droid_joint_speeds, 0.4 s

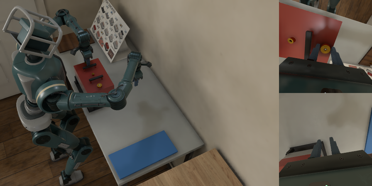R joints 100 35 -95 85 -82 91 50, 522 -175 996, 0 0 -100, -1 -100 0, 28. L joints 87 40 -79 128 94 -99 -91, 329 119 982, 0 0 -100, -1 100 0, 37. Torso joints 379. Base. Camera -24 -1195 2319, 31 55 -78, 89 -46 3

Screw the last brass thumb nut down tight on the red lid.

[0.02, 0.00, 0.01, -0.01, 0.02, 0.02, 0.00, 0.75, 0.08, 0.00, -0.04, 0.00, 0.05, 0.02, 1.98, 0.66, -0.014, 0.000, 0.000, 0.000]
